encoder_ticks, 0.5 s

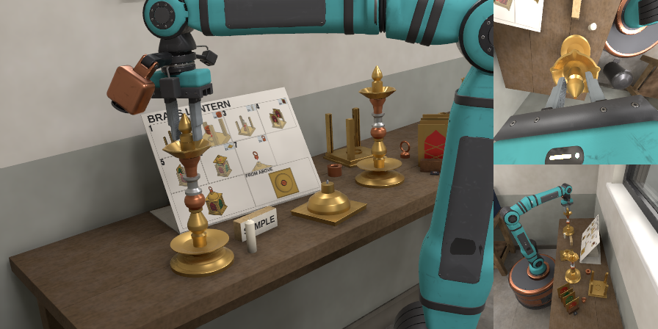R joints -48 -14 101 0 93 -78, 361 331 273, 0 0 -100, -81 -59 0, 37. Camera -636 690 516, 86 -42 -29, -46 -89 -9
1503,1888,3202,2046,3101,1158,37

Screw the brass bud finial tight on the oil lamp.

1504,1890,3201,2047,3103,856,37
